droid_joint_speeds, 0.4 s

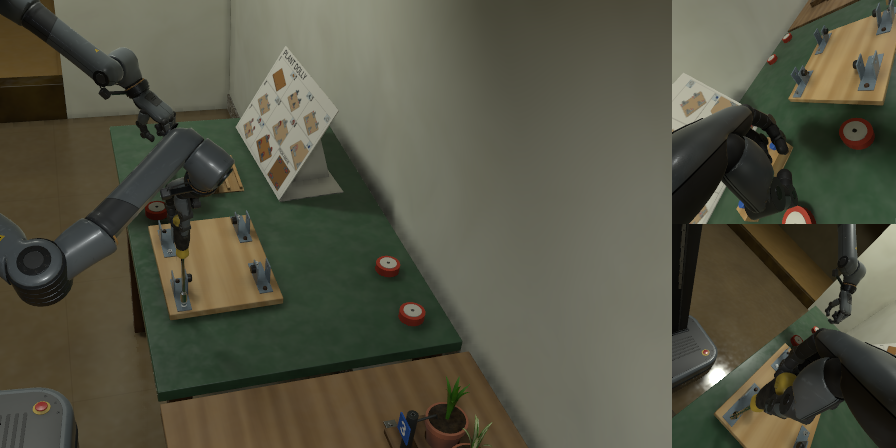R joints 53 54 -33 99 108 -94 -58, 533 -143 1052, 0 -2 -100, -35 94 -2, 24, tips 21 27 126, 25 67 126, 6 67 122, -14 43 56. L joints 30 107 -54 123 93 -24 -2, 495 373 945, 1 1 -100, -86 50 0, 8, tips 17 -29 107, 25 -64 109, 6 -44 75, -13 -40 67. Torso joints 685. Base. Camera 484 -1478 2022, 22 78 -58, 97 -20 9

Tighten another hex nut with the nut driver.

[-0.03, 0.00, 0.00, 0.01, -0.02, 0.02, -0.02, 0.91, 0.000, 0.000, 0.000, 0.000, 0.000, 0.000, 0.000, 0.000, 0.000, 0.000, 0.000, 0.000, 0.00, 0.00, 0.00, 0.00, 0.00, 0.00, 0.00, 0.91, 0.000, 0.000, 0.000, 0.000, 0.000, 0.000, 0.000, 0.000, 0.000, 0.000, 0.000, 0.000, 0.000, 0.000, 0.000, 0.000]
